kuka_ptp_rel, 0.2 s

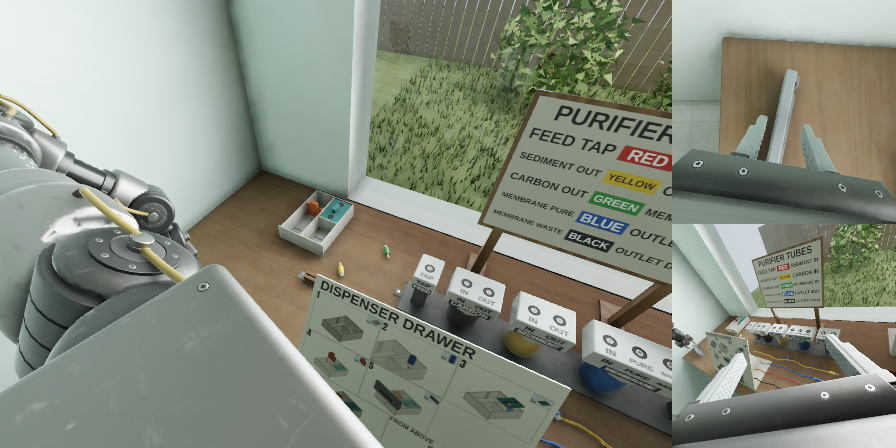R joints 65 109 -67 117 -17 42 -93, 411 -459 462, 58 74 -35, 76 -64 -10, 110. L joints 52 103 -109 120 -42 -44 15, 131 668 102, -3 45 -89, 100 8 0, 47. Torso joints 838. Base. Head 46 45. Camera 106 58 739, 49 50 -71, 72 -70 0

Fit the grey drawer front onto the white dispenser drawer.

R: PTP_REL {A1 -0.01, A2 -0.04, A3 0.05, A4 0.03, A5 -0.04, A6 -0.07, A7 0.02}
L: PTP_REL {A1 -0.90, A2 -1.80, A3 -2.01, A4 -2.91, A5 4.13, A6 0.61, A7 -1.78}
